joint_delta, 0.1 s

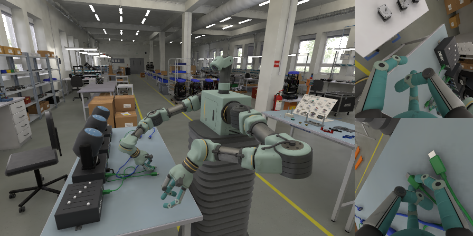R joints 73 6 -98 54 150 -132 80, 445 -81 874, -58 -19 -79, 75 25 -62, 22, tips 0 28 102, 14 3 148, -14 3 148. L joints 80 82 -93 134 63 -71 -95, 465 378 1018, 64 0 -77, 77 0 64, 35, tips 0 -28 102, 21 -12 147, -21 -13 147. Torso joints 438. Base. Camera 574 932 1505, -27 -92 -29, -96 28 1

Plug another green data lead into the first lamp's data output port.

R500500500500500500500485t500500499i481497493m518498493 L500500500500500500500501t500499500i500500500m500500500 B500500500
